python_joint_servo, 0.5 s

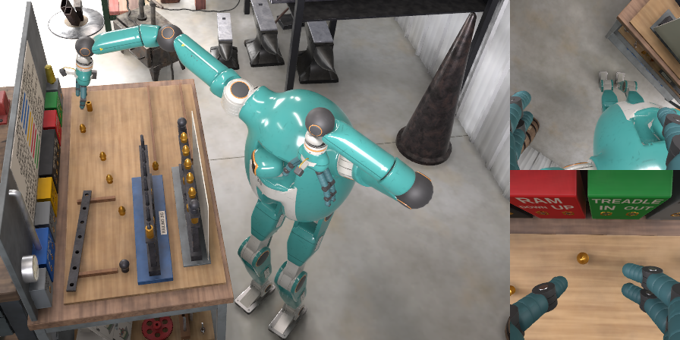R joints 89 115 -106 58 -57 66 -98, 275 -799 1001, 18 -12 -98, -60 -80 -1, 56, tips 0 -37 145, 12 36 146, -12 36 146. L joints 132 80 -65 112 -42 113 -15, 276 208 1275, 0 0 -100, 0 -100 0, 126, tips 0 75 145, 12 -74 147, -12 -74 147. Torso joints 473. Base. Camera 1212 689 2446, -55 -39 -73, -63 78 6
right.servo_j([1.548, 2.011, -1.859, 1.021, -1.002, 1.157, -1.709])
right.gripper.move(0.056)
right.move_thumb(0.000, -0.037, 0.145)
right.move_index(0.012, 0.036, 0.146)
right.move_middle(-0.012, 0.036, 0.146)
left.servo_j([2.308, 1.398, -1.135, 1.962, -0.730, 1.974, -0.263])
left.gripper.move(0.126)
left.move_thumb(0.000, 0.075, 0.145)
left.move_index(0.012, -0.074, 0.147)
left.move_middle(-0.012, -0.074, 0.147)
torso.move(0.473)
base.move(0.000, 0.000, 0.000)

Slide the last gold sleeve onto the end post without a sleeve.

right.servo_j([1.386, 1.945, -2.124, 0.850, -0.610, 0.959, -1.866])
right.gripper.move(0.057)
right.move_thumb(0.000, -0.038, 0.145)
right.move_index(0.012, 0.037, 0.146)
right.move_middle(-0.012, 0.035, 0.146)
